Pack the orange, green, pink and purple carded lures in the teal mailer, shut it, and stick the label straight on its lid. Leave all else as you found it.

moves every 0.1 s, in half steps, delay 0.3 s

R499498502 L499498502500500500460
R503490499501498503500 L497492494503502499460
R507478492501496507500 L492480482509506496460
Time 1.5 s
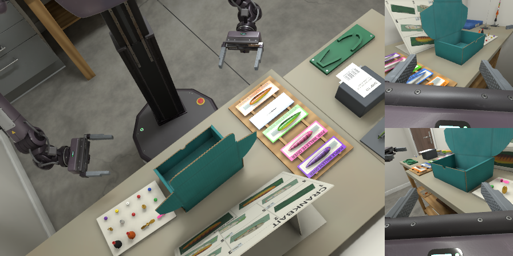C563 R393737351600507499499509400110e309659394 L500729417474507404404510527110e518649510

R513460482499494513500 L485462466516510493500
R521444475501490519500 L479448451521514491500
R523432472502488522500 L475440442525516489460
R521428471501486523500 L472436440526518487460
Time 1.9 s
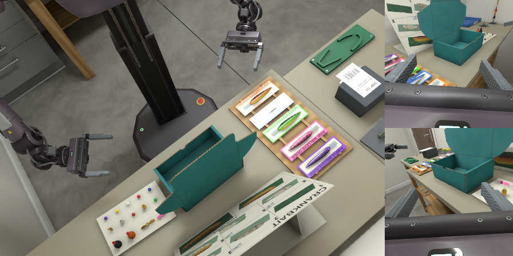C563 R394734350599511501500509400110e307656393 L498726414471512405405511530106e521646509

R520424472501488523500 L471432442528520488500
R516420472500490525500 L471432442528520488500
R509418475498492524500 L471432442528518488500
R505416480494496522500 L473434443527518490500
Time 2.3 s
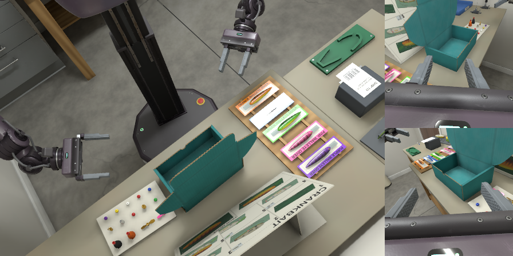C563 R400719343596528510508511401110e303643386 L493712401462533414411512544048e533627500

R499422486494498519500 L478440450524516491500
R494434490493502517500 L483450461521514491500
R491442492492504514500 L487456467518512492500
R490444494493504512500 L487456470518510492500e489620487
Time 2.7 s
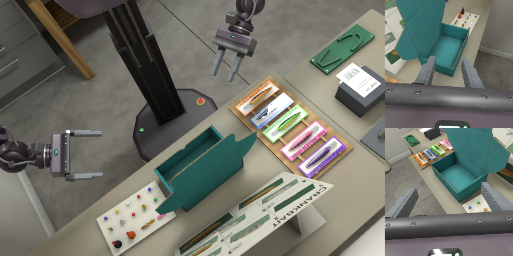C563 R402701337588545513510510401110e300630384 L487698387454553428419509558044e536613493

R490446494493504512500 L486458469518512492500e491620447
R490448494491504511500 L483458465518514492500
R490452494492504509500 L483462470518512492500
R490462497495502509500 L486468476516510493500
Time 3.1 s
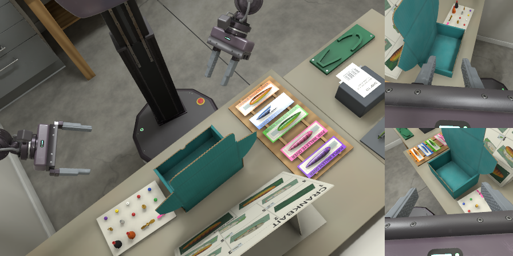C563 R400688335583555508506505400110e297621387 L484688378453565440424505565044e535629494

R492474498495502504500 L492478486509506496500
L497490498
hold
hold
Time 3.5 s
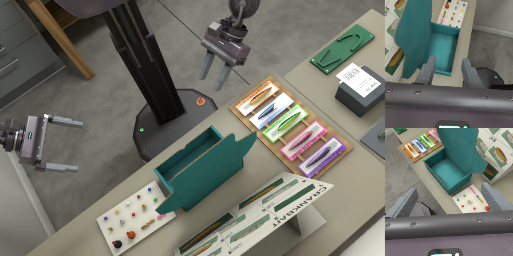C563 R397679334579561503503501400110e295614390 L480680371452574453430500572044e534645475

hold
hold
hold
R501504503e503512495 L499506502e498510495
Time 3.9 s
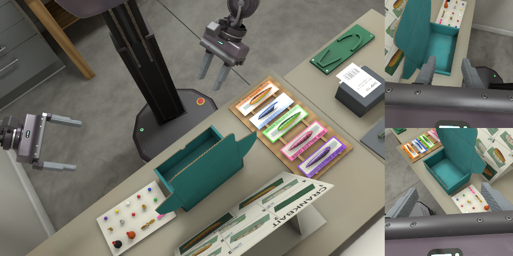C563 R397678334579561502503500400110e295613391 L480679371452574454431500572044e534646472

R500514504e502524497 L501516503e498520495
R500526504e502536497 L500526504e500532496
R501536503e503544495 L500536504e500540496
R501546503e503548495 L501546503e499544497
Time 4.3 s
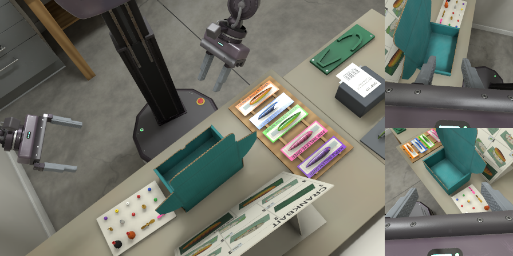C563 R397679334579561503503500400110e295614390 L480681371452574454431500572044e534646472

R499550502e504550493 L501552503e499546497
R499548502e503550495 L501548503e498546496
R500542504e503548495 L501542503e498544495
R500536504e502544497 L500538504e498542495
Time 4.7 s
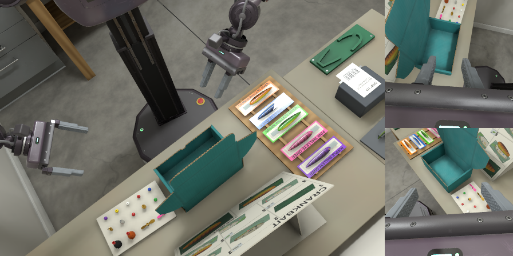C563 R397689334579561503503500400110e295622390 L480690371452574454431500572044e534654472

R500538504e503544495 L500538504e500542496
R501540503e503546495 L501540503e500542496
R499540502e503548495 L501540503e498542495
R499538502e502546497 L499538502e498542495
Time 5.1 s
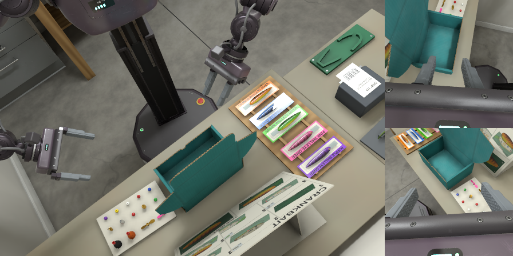C563 R397698334579561502503500400110e295632390 L480700371452574454431500572044e534664472

R501534503e502542497 L499536502e499540493
R500540504e503544495 L501538503e500540496
R500538504e502544497 L500538504e500542496
R501538503e502546497 L500540504e500544496
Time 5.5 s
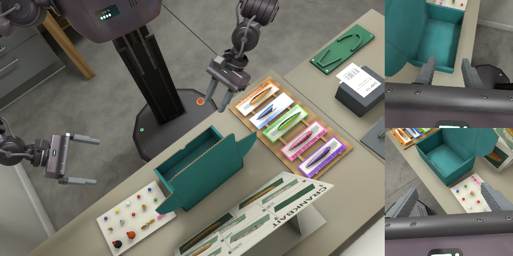C563 R397708334579561502503500400110e295641390 L480709371452574454431500572044e534673472

R499540502e503548495 L501540503e498544495
R499538502e502546497 L501538503e498542495
R501532503e502542497 L499534502e499540493
R500526504e501538498 L499526502e500538491
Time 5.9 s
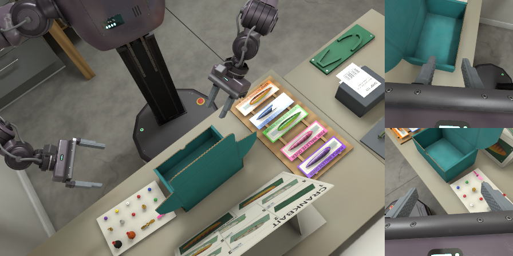C563 R397717334579561503503500400110e295650390 L480719371452574454431500572044e534682472

R499514502e502526497 L501514503e501524494
hold
hold
hold
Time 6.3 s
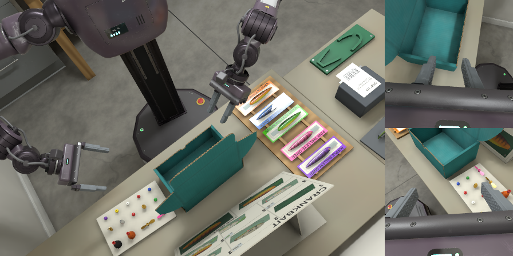C563 R397724334579561503503500400110e295659390 L480725371452574454431500572044e534691472

hold
R501500503
B500502500
B501510498
B501523495
R506498506499500502500 L506500506500500500500 B502537493
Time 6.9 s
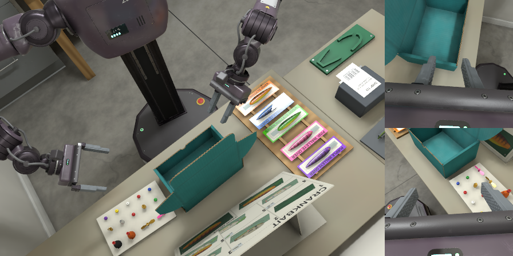C563 R397724334579561502503500400110e295660390 L480726371452574454431500572044e534692472

B502547491
B503553490
B503556489
B503556489
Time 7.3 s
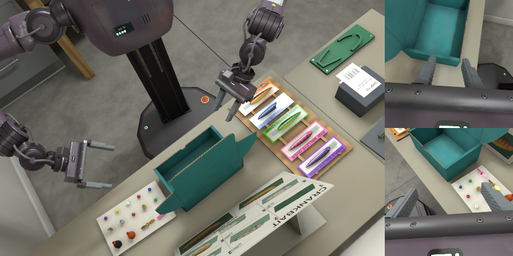C563 R403724337579561501502500400110e303660395 L487725373452575454432500573044e543692474

B503551489
B503543491
B502533494
B501521496
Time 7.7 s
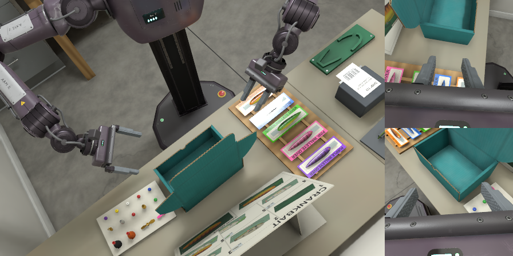C563 R424724346579562499498500400110e324660407 L508726380450574456434500575044e567692477

B500508498
hold
hold
hold
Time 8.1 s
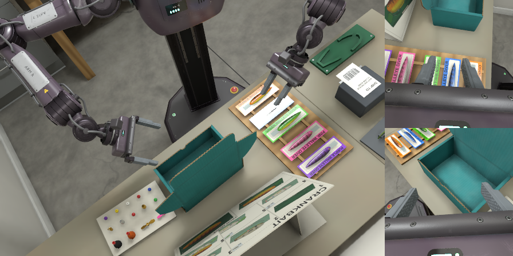C563 R437724351579562497496500400110e337660414 L522726383448574457436500577044e582692479

hold
hold
hold
hold
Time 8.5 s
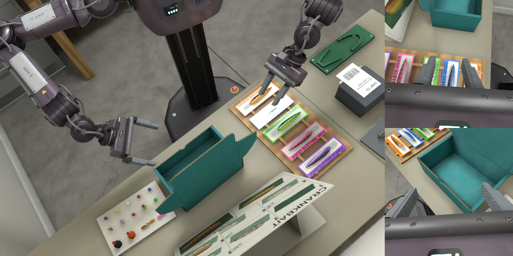C563 R434724351579561497496500400110e337660415 L520725382449575457436500577044e581692479

hold
L493508519501502498500
L491522538501504494500
L486536557502504492500
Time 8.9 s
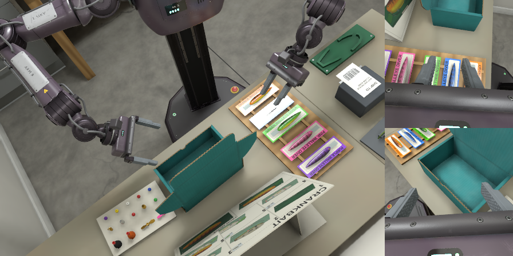C563 R436724351579562497496500400110e337660415 L521726383449574457436500577044e582692479

L481548571503506490500
L482558569502506492500
L486564557503504495500
L490554540502502496500
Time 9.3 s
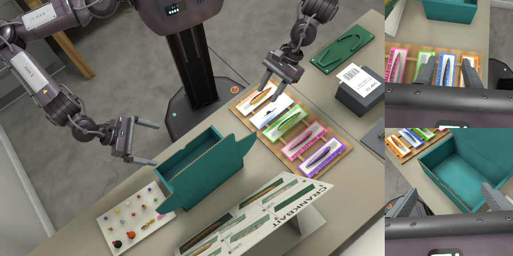C563 R435724351579561497496500400110e337660415 L519730390451577459437501578044e582690485

L492538525
L498520514
hold
hold
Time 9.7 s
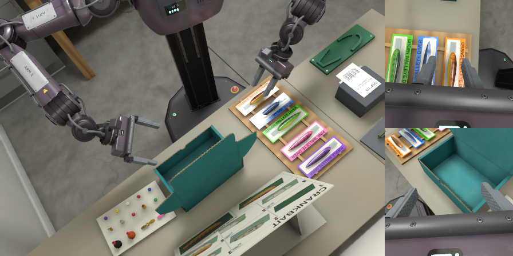C563 R435724351579561497496500400110e337660415 L515743402453580462440503580044e583686494

hold
L499500502
L499502502
L501512503
L501526503
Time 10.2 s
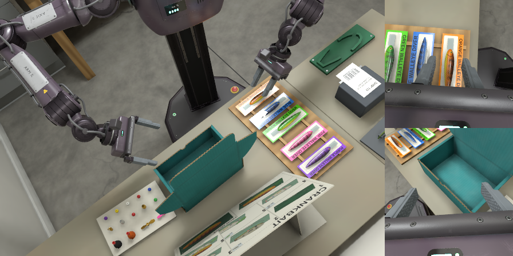C563 R435724351579561497496500400110e337660415 L515746404453580462440503580044e583685495

L500536504
L502540505
L503536504
L501528503
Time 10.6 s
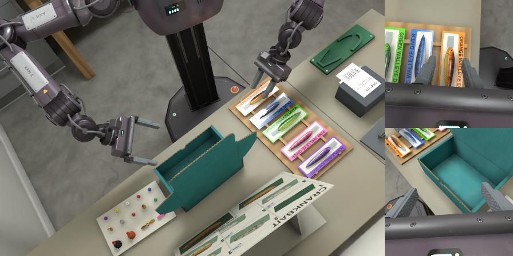C563 R435724351579561497496500400110e337660415 L515750404453580462440503580044e582686496

L499514502
hold
L501500503
hold
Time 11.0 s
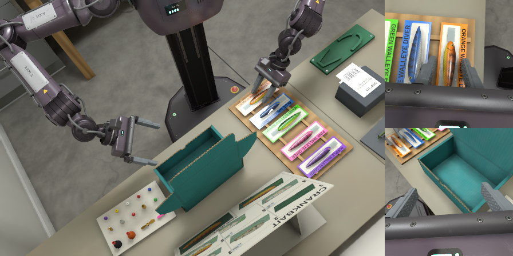C563 R435724351579561497496500400110e337660415 L515757404453580462440503580044e581689496

L501498503500502500482
hold
hold
L499500502
hold
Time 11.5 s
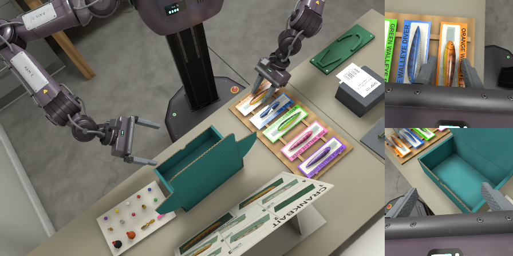C563 R435724351579561497496500400110e337660415 L515757404453580462441503581044e581690496

hold
L501496503
L501480503
L498462499500500500496
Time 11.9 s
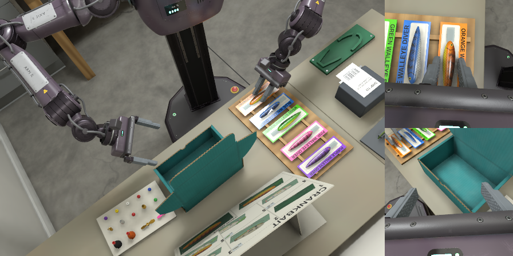C563 R435724351579561497496500400110e337660415 L515758404453580462441503581029e581690496

L483452481
L466448459
L452452444
L444460436
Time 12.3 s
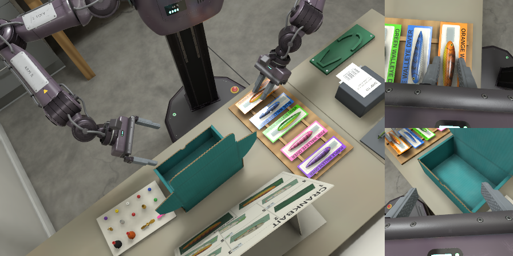C563 R435724351579561497496500400110e337660415 L515752403453580462441503580029e581688496

L442464432498502499500
L442466432e473518390
L440472431500500500500e480490389
L441480429e472488396
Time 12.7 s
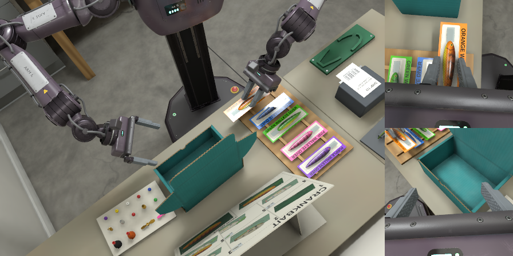C563 R435724351579562497496500400110e337660415 L504742390453580462441503581029e577701479

L439486429e466486404
L438492430e460486412
L438496430
L438500430
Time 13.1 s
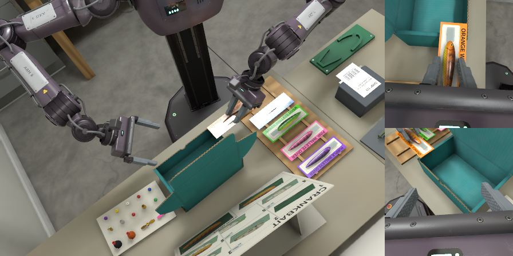C563 R435724351579561497496500400110e337660415 L490737373453580463442503581029e571702455

L438500430
L440500431
L443500435
L447500439
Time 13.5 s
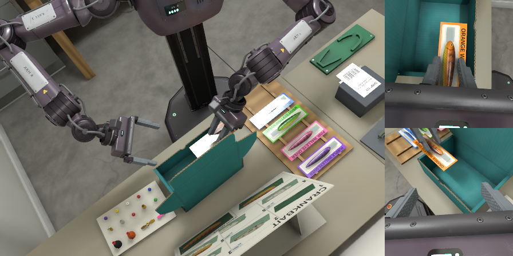C563 R435724351579561497496500400110e337659415 L475737357453580463442503581029e560700436

L458500453
L473498469
L488498488
hold
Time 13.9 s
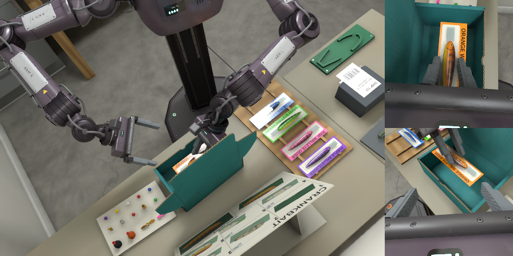C563 R435724351579561497496500400110e337659415 L462738342453580463442503581029e546696423

hold
hold
hold
hold
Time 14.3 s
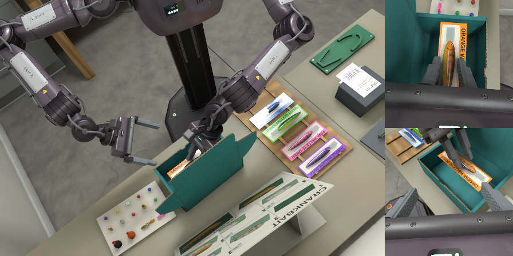C563 R435724351579561497496500400110e337659415 L460738339453580463442504581029e542695420

L503496504
hold
hold
hold
L500514504
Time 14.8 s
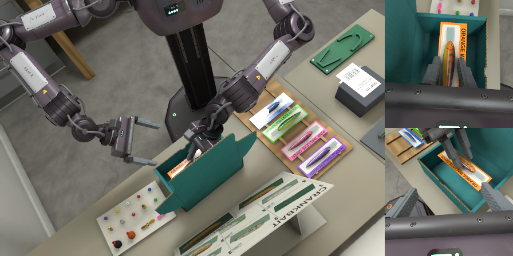C563 R435724351579561497496500400110e337659415 L460738339453580463441503581029e542695420

L500534504
L501554503
L502566501
L501568503
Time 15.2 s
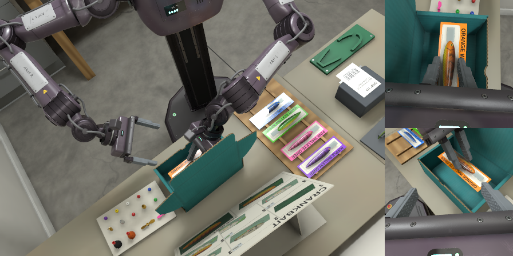C563 R435724351579561497496500400110e337659415 L460740339453580463441503581029e542695420

L501562503
L501546503e488520507
L501530503
hold
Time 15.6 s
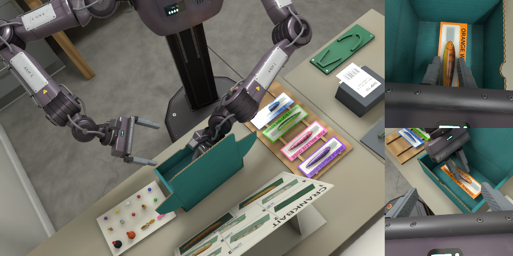C563 R435724351579561497496500400110e337659415 L460755339453580463442503581029e541700423

L503502504
hold
L501498503
L501498503500500500515
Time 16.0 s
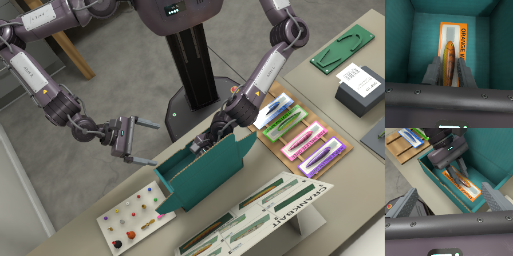C563 R435724351579561497496500400110e337659415 L460761339453580463442503581029e540703424

hold
hold
L501498503
L501494503
L503476504
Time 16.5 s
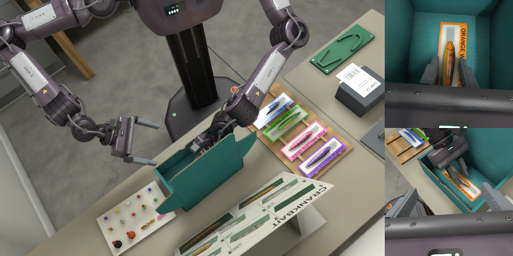C563 R435724351579561497496500400110e337660415 L460761339453580463441503581041e540703424

L505456507
L510430511
L518414518
L540422532
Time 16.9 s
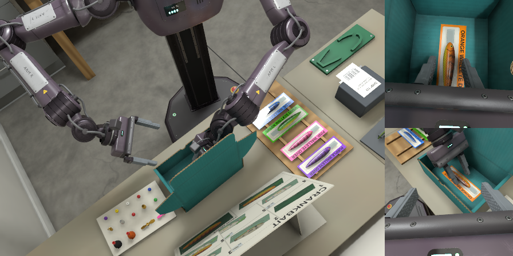C563 R435724351579561497496500400110e337660415 L460757339453580463441503581044e540703424

L562442547499500502500
L577470557e564508551
L585490563499498502500
L587498564
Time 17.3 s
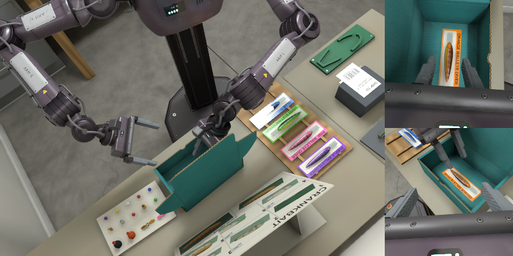C563 R435724351579561497496500400110e337660415 L467741344453580462441504581044e547698424

L585498563499500502500
L586500561
L587502559
L591504555499500502500
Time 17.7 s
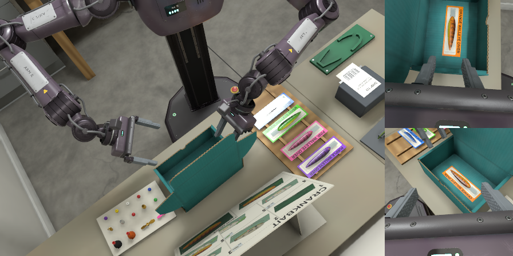C563 R435724351579561497496500400110e337660415 L486738358453579461440504580044e563699439

L594506549
L596512540499500502500
L597516529498500504500
L597522520
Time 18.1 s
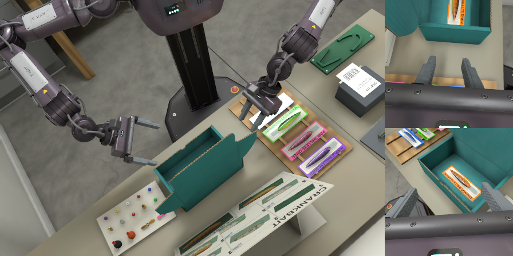C563 R435724351579561497496500400110e337660415 L505739370452578460440504580044e576696458

L591524513
L572518508
L546512506499500502500
L522506504
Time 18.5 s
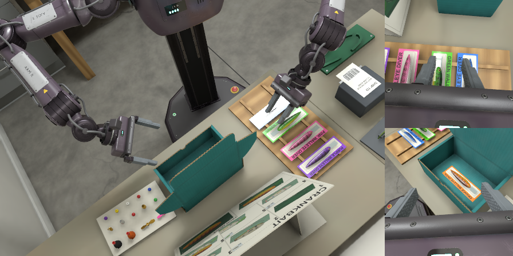C563 R435724351579561497496500400110e337660415 L527743376451577460440504580044e582690474

hold
hold
hold
hold
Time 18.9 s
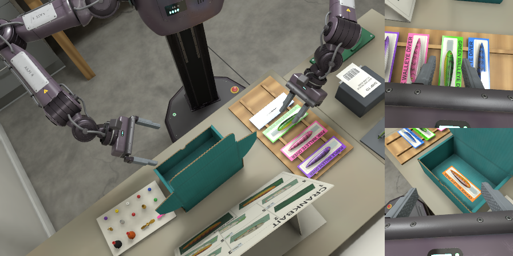C563 R435724351579561497496500400110e337660415 L536746376450576459440503580044e583688478

hold
L499500502
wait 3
L498512504
L500526504
L500536504501500498500
L500542504
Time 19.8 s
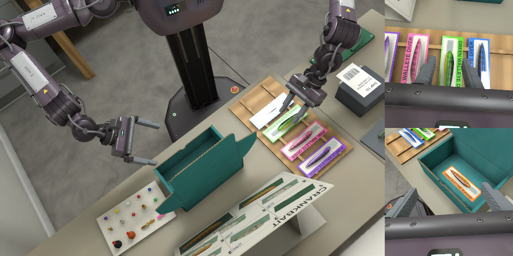C563 R435724351579561497496500400110e337660415 L536746376450576459440503580044e583688478

L500538504
L501526503
L499514502
hold
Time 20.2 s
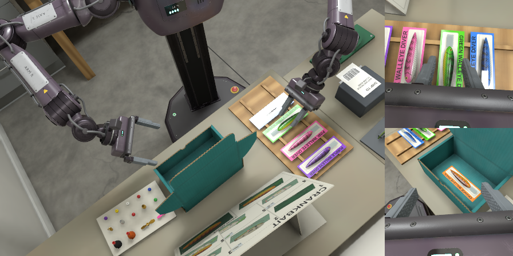C563 R435724351579561497496500400110e337660415 L535754377450577460440503580044e582690478

hold
L501498503
hold
hold
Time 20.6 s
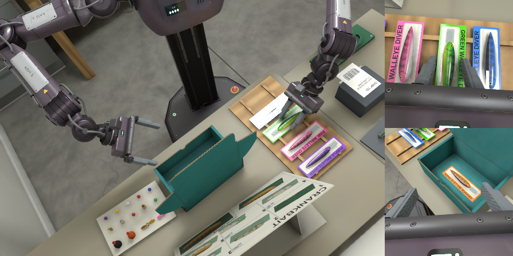C563 R435724351579561497496500400110e337660415 L535757377451577460440503580044e582691478

hold
L502498501
hold
L499498502
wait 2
L501498503498500499482
hold
L499498502500500500500
